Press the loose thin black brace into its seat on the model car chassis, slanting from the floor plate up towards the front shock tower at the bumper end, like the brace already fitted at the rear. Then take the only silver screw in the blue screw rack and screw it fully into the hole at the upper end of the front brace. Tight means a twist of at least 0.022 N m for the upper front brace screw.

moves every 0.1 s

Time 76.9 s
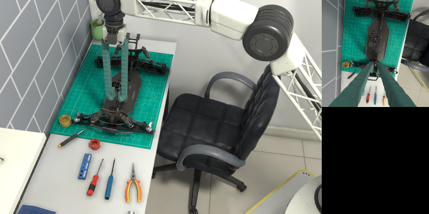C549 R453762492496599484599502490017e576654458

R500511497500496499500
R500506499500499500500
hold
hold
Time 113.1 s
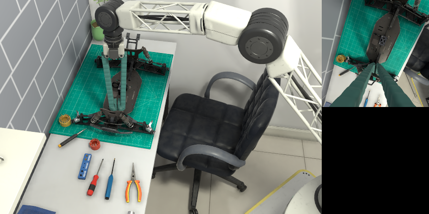C549 R453777489497599484599504509000e573656458

R500500500501460506500
R500500500501459507500
R500500500501459507500
R500500500501465506500
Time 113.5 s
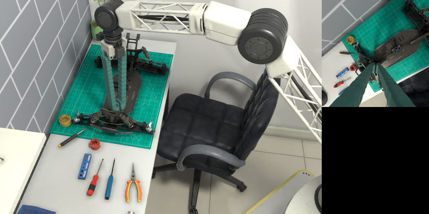C549 R453777490498599484576512564000e573656458

R500503500501480503500
R501504500500498501500
R500503500499519497500
R501502500499535494500
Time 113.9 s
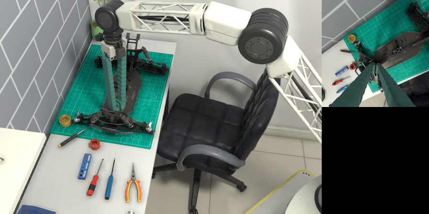C549 R452777489497599484571513569000e573656458

R501503500499541493500
R501502500499541494500
R500503500498541493500
R501502500498542493500
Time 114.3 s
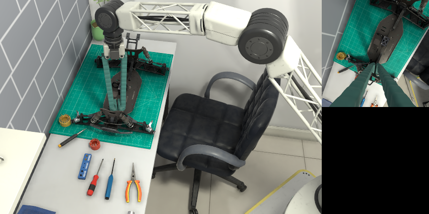C549 R453777489497599484598505517000e573656458

R500502500499542493500
R500502500499542493500
R500502500499541493500
R500502500499541493500
